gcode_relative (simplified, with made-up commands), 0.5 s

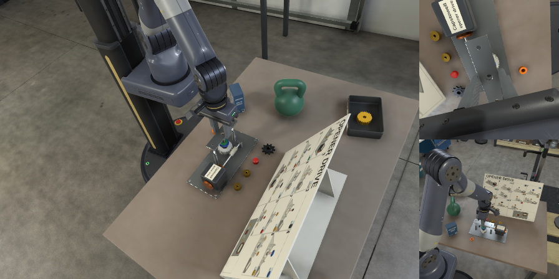R 400 -204 846, 0 -1 -100, -99 10 0, 34. Base. Camera 754 -677 1541, -42 48 -77, 86 48 -17

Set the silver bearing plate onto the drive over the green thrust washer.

G91 G1 X-0.4 Y-1.3 Z-15.2 A0.0 B0.0 C0.0 S1.4
